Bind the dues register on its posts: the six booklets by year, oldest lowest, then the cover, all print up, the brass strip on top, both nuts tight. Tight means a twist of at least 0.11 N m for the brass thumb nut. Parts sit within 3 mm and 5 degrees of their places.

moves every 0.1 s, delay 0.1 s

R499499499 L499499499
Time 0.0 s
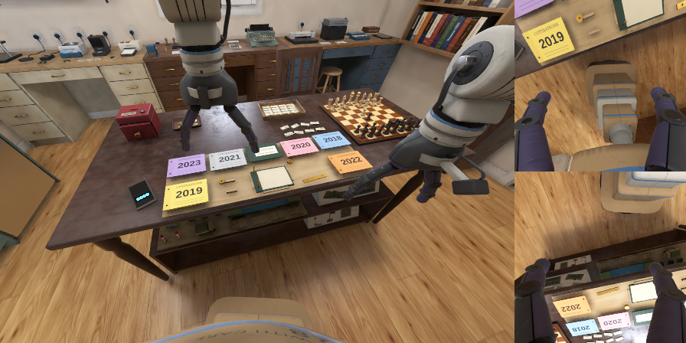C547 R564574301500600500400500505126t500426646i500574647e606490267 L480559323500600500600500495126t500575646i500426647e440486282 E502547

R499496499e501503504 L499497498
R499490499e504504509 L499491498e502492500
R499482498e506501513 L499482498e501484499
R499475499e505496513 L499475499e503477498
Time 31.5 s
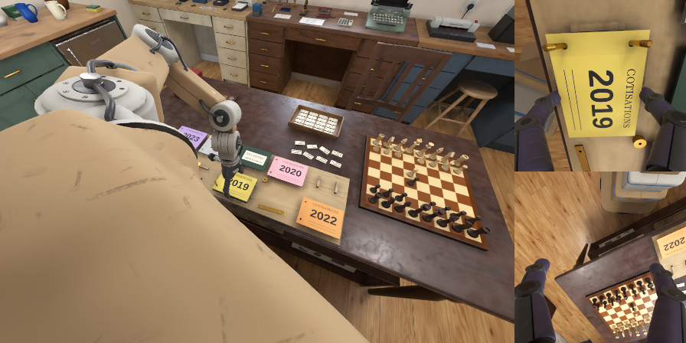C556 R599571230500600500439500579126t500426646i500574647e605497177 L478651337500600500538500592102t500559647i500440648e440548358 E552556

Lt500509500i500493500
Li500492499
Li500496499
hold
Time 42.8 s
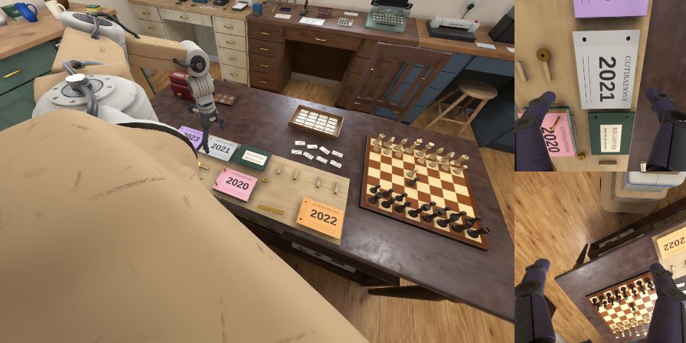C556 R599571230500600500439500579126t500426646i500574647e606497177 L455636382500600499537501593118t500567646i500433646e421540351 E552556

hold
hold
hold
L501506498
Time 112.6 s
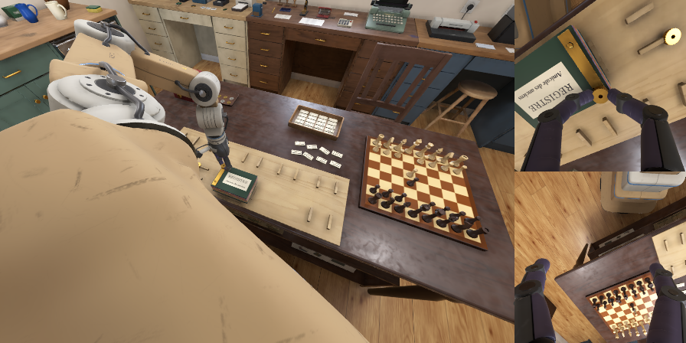C556 R601571233500600500439500579126t500426646i500574647e608496180 L469639353499600500454499589015t500517646i500485646e424542353 E552556

L499498498501564500500
L499499499501563500500
L499499499500563500500
L499498499500564500500
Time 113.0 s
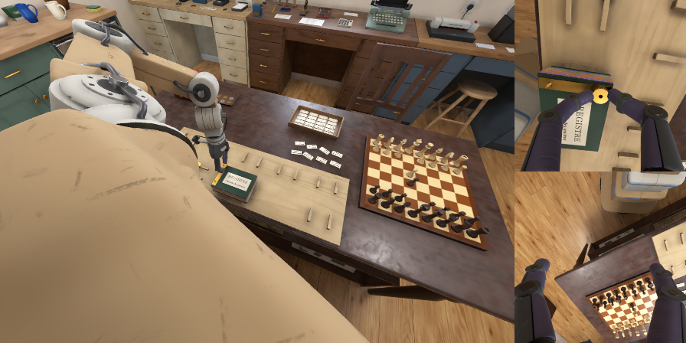C556 R601571233500600500439500579126t500426646i500574647e608496180 L469639353500600501530499595015t500517646i500485646e423541353 E552556

L499499499500563500500
L499499499500563500500
L499498499500563500500
L499498499501563500500
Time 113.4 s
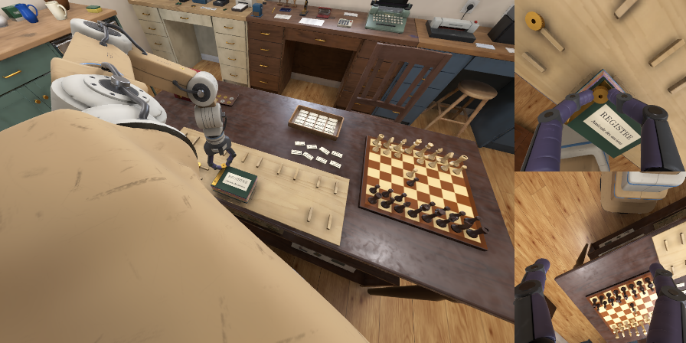C556 R601571233500600500439500579126t500426646i500574647e608496180 L469639353501600500597499526015t500517646i500485646e423541353 E552556

L500499499501563500500
L500499499500563500500
L500499500500564500500t500493498i500509497e501500502
L500498500500564500500t500498499i500503499
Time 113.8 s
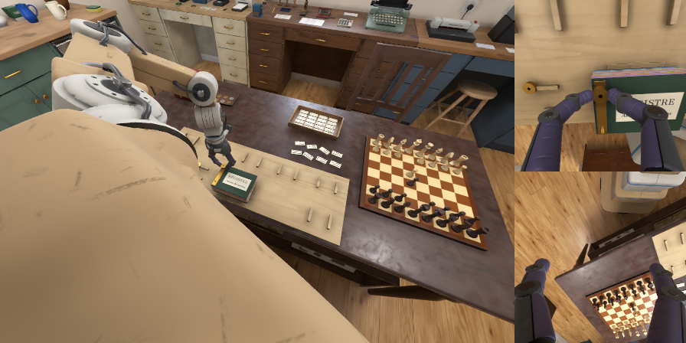C556 R598572232500600500438500579126t500426646i500574647e605497179 L466641352501600500581499441015t500517646i500485646e420542352 E552556

L500498499500559500500t500501500i500499500
L500499499500540500500t500503500i500497500
Lt500504500i500496500
hold
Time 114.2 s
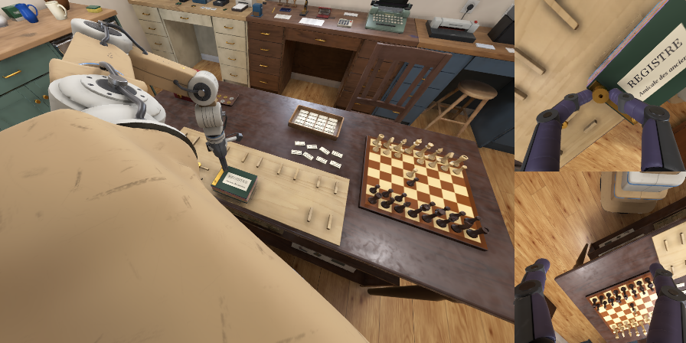C556 R598572232500600500438500579126t500426646i500574647e605497179 L466641352500600499537499407022t500520646i500482646e420542352 E552556

L500498499500500500500i500497500
hold
L500498499500496500500
L499498498500475500500i500499500
L499497498500452500500
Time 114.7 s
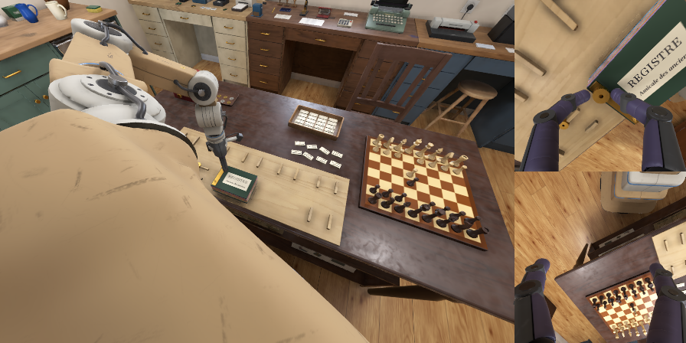C556 R598572232500600500438500579126t500426646i500574647e605497179 L466641352500600499541499409026t500522646i500479646e420542352 E552556

L499497498500439500500
L500497498500436500500
L500498498501437500500
L500499498501437500500
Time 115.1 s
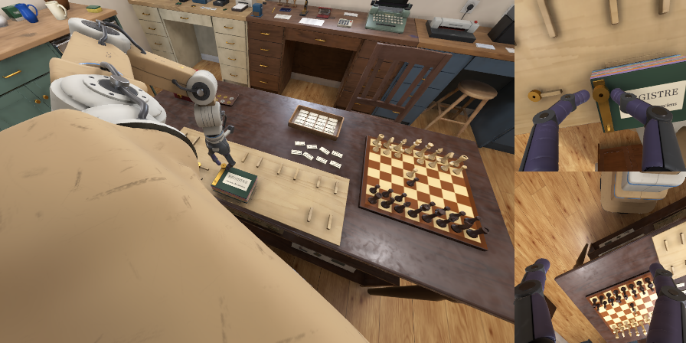C556 R598572232500600500438500579126t500426646i500574647e605497179 L466640352501600499595499469027t500522646i500479646e419542351 E552556

L500499498500437500500
L500498499500435500500
L500498499500437500500
L500499498500437500500
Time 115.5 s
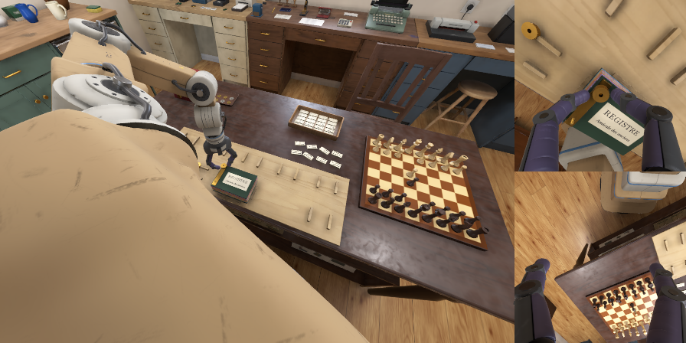C556 R598572232500600500438500579126t500426646i500574647e605497179 L466640352501600501584499555027t500522646i500479646e420542352 E552556

L500499498500437500500
L500498499500437500500
L500498499500437500500
L500499499500436500500
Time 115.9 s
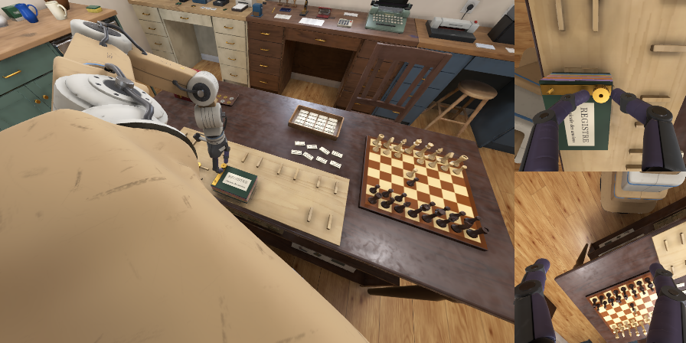C556 R598572232500600500438500579126t500426646i500574647e605497179 L466640352500600501522499598027t500522646i500479646e420543352 E552556

L500499499500436500500
L500498499500436500500
L500498499500436500500
L500499499500437500500
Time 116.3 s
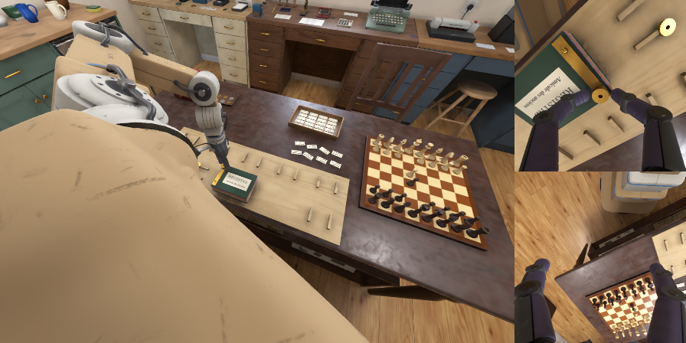C556 R598572232500600500438500579126t500426646i500574647e605497179 L466640352499600501429499571027t500522646i500479646e420543352 E552556

L500499499500436500500
L500498499500438500500
L500498499500436500500
L500499499500436500500
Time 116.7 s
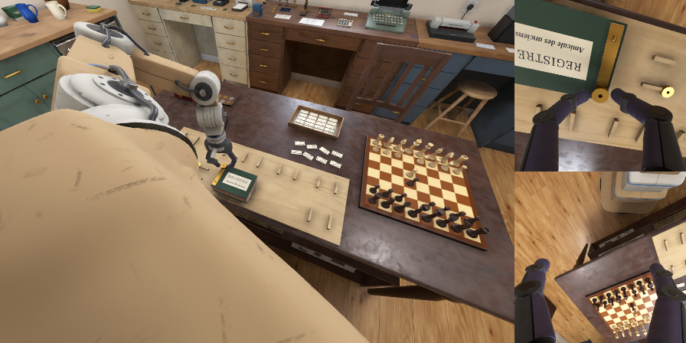C556 R601571233500600500439500579126t500426646i500574647e608496180 L469639353499600500401499490027t500522646i500479646e424542353 E552556

L499500499500437500500
L499500499500436500500t500495500i500505500
L499499499500435500500
L500499499500445500500t500495500i500505500
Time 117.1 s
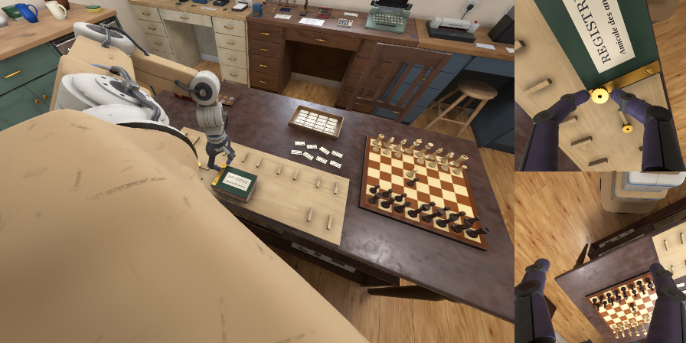C556 R601571233500600500439500579126t500426646i500574647e608496180 L469639353499600499446499416022t500519646i500481647e423542353 E552556

L500499499500486500500t500499500i500501500
L500499499500532500500t500497498i500505498
L500498499500558500500t500493497i500510496e503499503
L500498499500562500500t500491496i500512495
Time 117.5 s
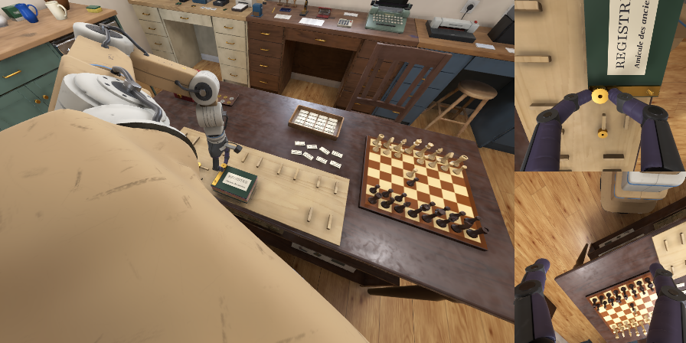C556 R598572232500600500438500579126t500426646i500574647e606497179 L466641352499600498448498415017t500517646i500483646e421544352 E552556

L500498498500563499500
L500498498500564500500t500492497
L500498498500565500500
L500498498500565500500
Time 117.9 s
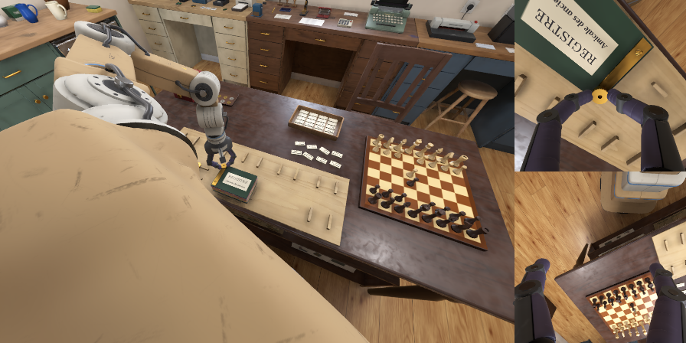C556 R601571233500600500439500579126t500426646i500574647e608496180 L469640353499600499401499487016t500516645i500484646e424542353 E552556

L500498498500563500500
L500498498500563500500
L499498498500564500500
L499498498500563500500
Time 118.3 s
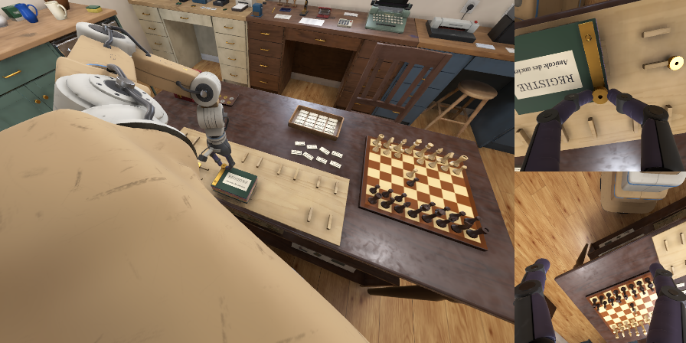C556 R601571233500600500439500579126t500426646i500574647e608496180 L469640353499600500428499569016t500517645i500484646e424542353 E552556

L499498498500563500500
L499498498500564500500
L499498498500564500500
L499498498500562500500
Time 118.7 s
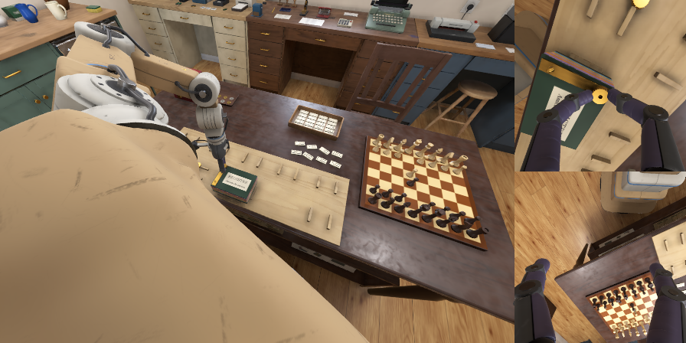C556 R601571233500600500439500579126t500426646i500574647e608496180 L469640353499600501509499600016t500517645i500484646e424542353 E552556

L499498498500563500500
L499498499500564499500
L499498499500563499500
L499498499500563500500
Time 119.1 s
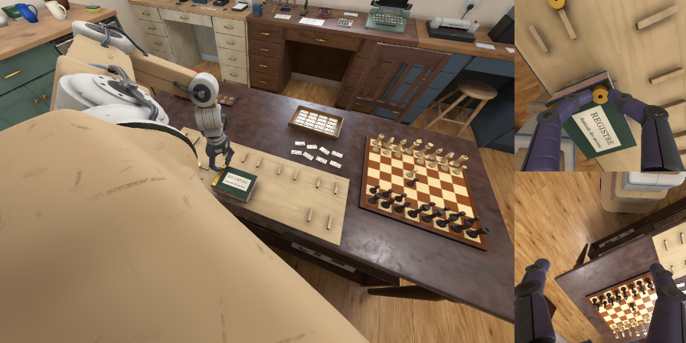C556 R601571233500600500439500579126t500426646i500574647e608496180 L469640353501600500582499557016t500517645i500484646e423541352 E552556

L499498499501564500500
L500498499500564500500
L500498499500563500500
L500498499500564500500t500494498i500508497
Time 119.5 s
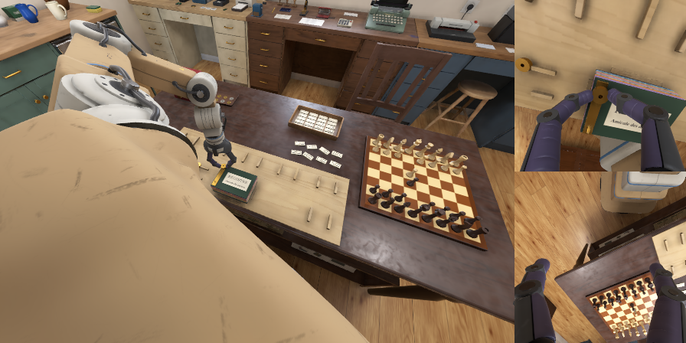C556 R601571233500600500439500579126t500426646i500574647e608496180 L469640353501600500596499470016t500517645i500484646e423542352 E552556

L500498499500563499500t500498499i500503499
L500498500500559499500t500501500i500499500
L500498500500539500500t500503500i500497500
hold
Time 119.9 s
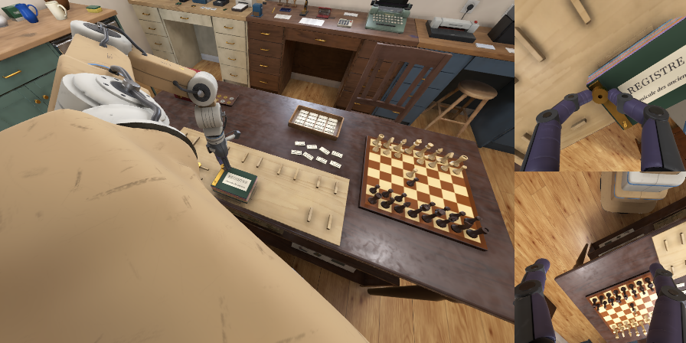C556 R601571233500600500439500579126t500426646i500574647e608496180 L469640353501600499542499409019t500518646i500483646e423542352 E552556

hold
hold
L499497498501475500500
L499496498501451500500
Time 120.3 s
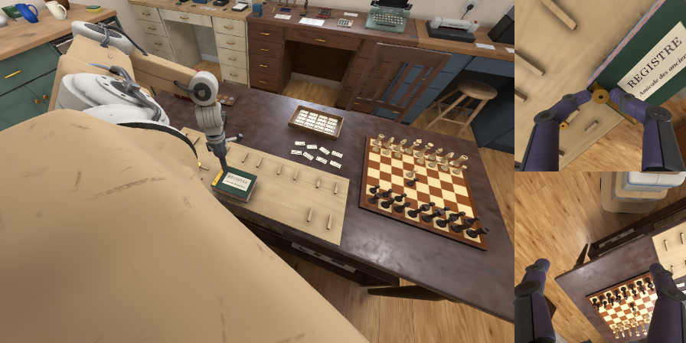C556 R601571233500600500439500579126t500426646i500574647e608496180 L469640353500600499539499408023t500520645i500481646e423542352 E552556

L499496498500438500500t500501500i500499500
L499498498500436500500
L499498498500436500500t500502501i500498501
L500498498500435500500
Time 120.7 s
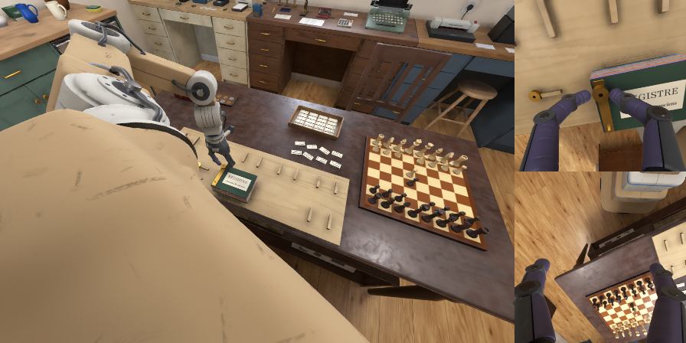C556 R598572232500600500438500579126t500426646i500574647e606497179 L465640352501600500595499469024t500521645i500480646e419543351 E552556

L500498499500437500500
L500499499501436500500
L500499498501437500500
L500499498500437500500
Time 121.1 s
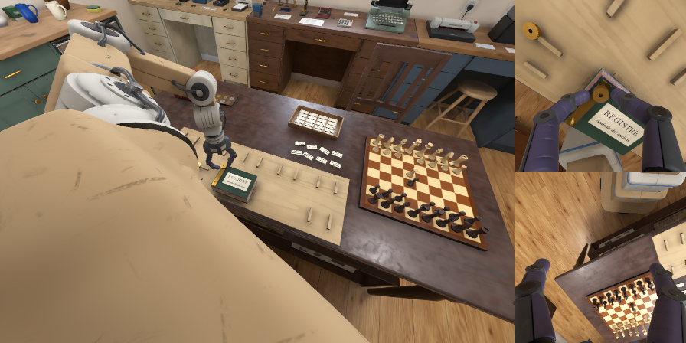C556 R598572232500600500438500579126t500426646i500574647e606497179 L466640352501600501584499555027t500522646i500479647e419543351 E552556

L500498499500436500500
L500498499500436500500
L500499498500437500500
L501499498500436500500
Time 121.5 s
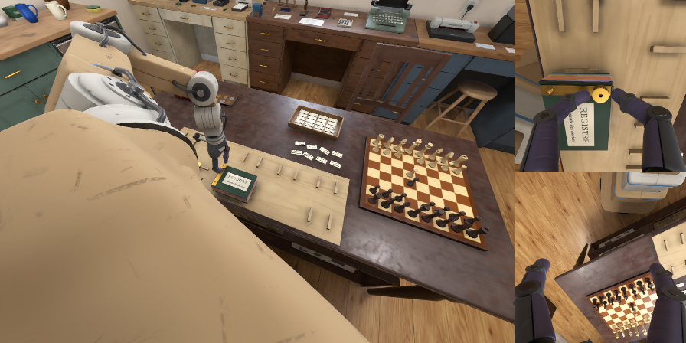C556 R598572232500600500438500579126t500426646i500574647e606497179 L466640352500600501521499598027t500522646i500479647e419543351 E552556

L501498499500437500500
L500498500500437500500
L499499499500436500500
L500499499500437500500
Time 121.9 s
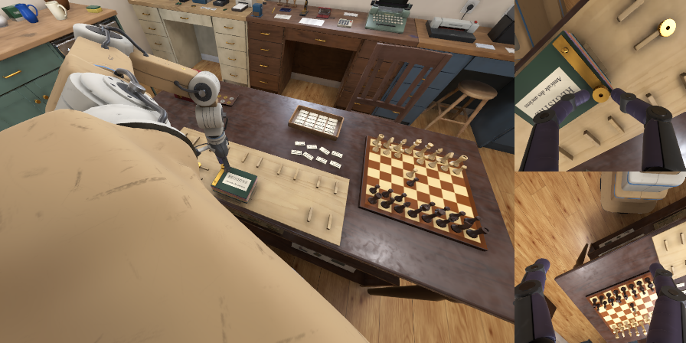C556 R598572232500600500438500579126t500426646i500574647e606497179 L466640352499600501437499577027t500522646i500479647e420544352 E552556

L500498499500438500500
L500498499500437500500
L500498499500437500500
L500499499500437500500
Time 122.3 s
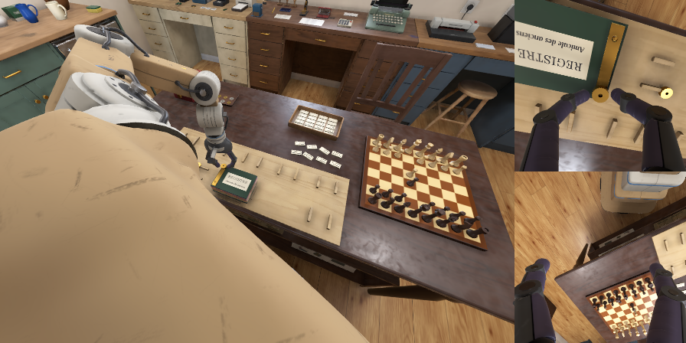C556 R598572232500600500438500579126t500426646i500574647e606497179 L466640352499600500400499499027t500522646i500479647e420544352 E552556

L499500499500437500500
L499500499500436500500t500494500i500505500
L499499499501436500500
L499499499501445500500t500494500i500506500
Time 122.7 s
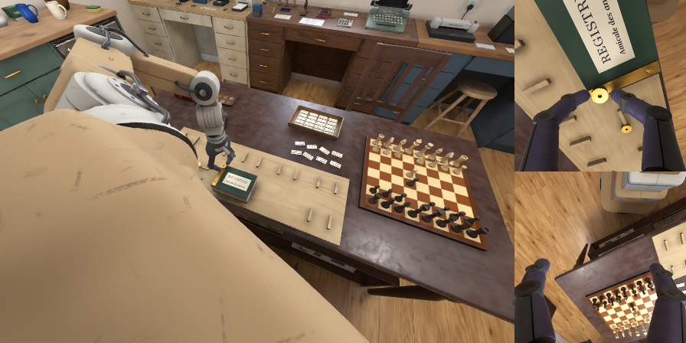C556 R598572232500600500438500579126t500426646i500574647e606497179 L466641352499600499447498415022t500519646i500481647e420544351 E552556

L500499499500486500500t500498499i500503499
L500499499500531500500t500495498i500507497
L501498499500557500500t500492496i500512495
L500498499500563500500t500491496
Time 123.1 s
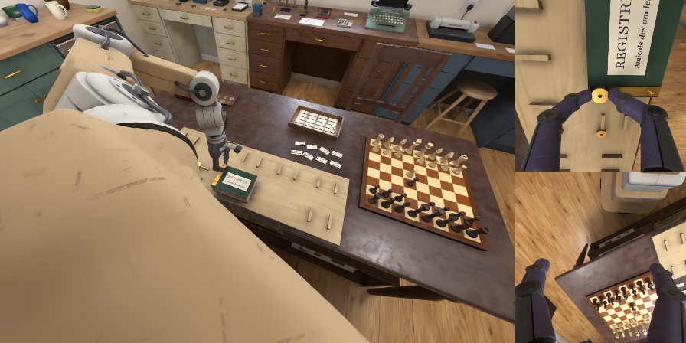C556 R598572232500600500438500579126t500426646i500574647e606497179 L466641352499600499449499414017t500517646i500483646e420545352 E552556

L500498499500564499500t500490496i500513495
L500498498500564499500t500491497
L500498498500564500500e502499502
L500498498500564500500
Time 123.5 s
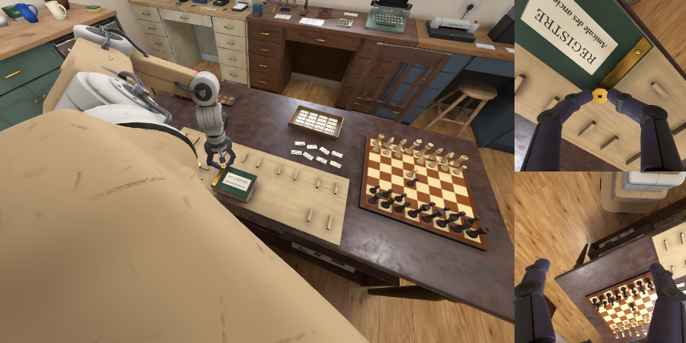C556 R601571233500600500439500579126t500426646i500574647e609496180 L469640353500600499403499475016t500516646i500484646e423543352 E552556

L500498498500563500500
L500498498500563500500
L500498498500563500500
L499498498500565500500
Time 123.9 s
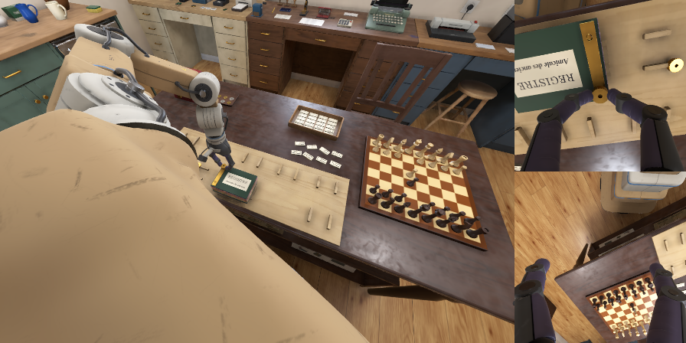C556 R601571233500600500439500579126t500426646i500574647e609496180 L469640353499600500427499568016t500516646i500484646e424543353 E552556

L499498498501564500500
L499498498501563500500
L499498498500563500500
L499498498500563500500
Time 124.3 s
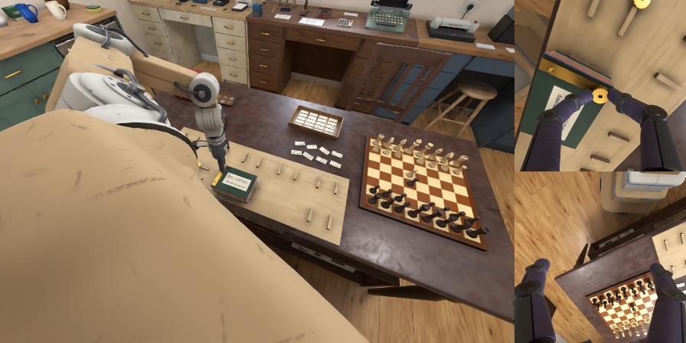C556 R601571233500600500439500579126t500426646i500574647e608496180 L469640353500600501508499600016t500517646i500484646e423543352 E552556

L499498498500563500500
L499498499500563500500
L499498499500563500500
L499498499501564500500
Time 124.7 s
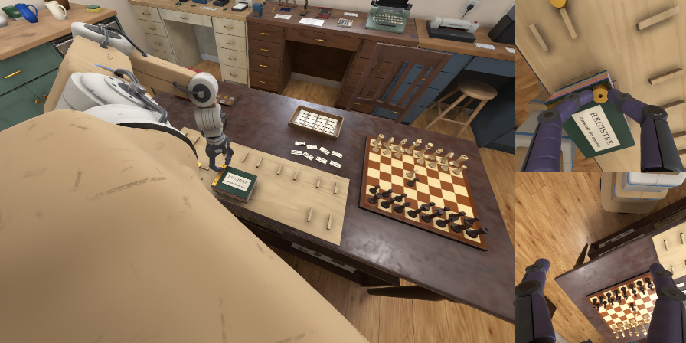C556 R601571233500600500439500579126t500426646i500574647e608496180 L469640353501600500582499557016t500517646i500484646e423542352 E552556

L499498499501564500500
L499498499500563500500
L499498499500563500500
L499498499500563500500t500493497i500509497
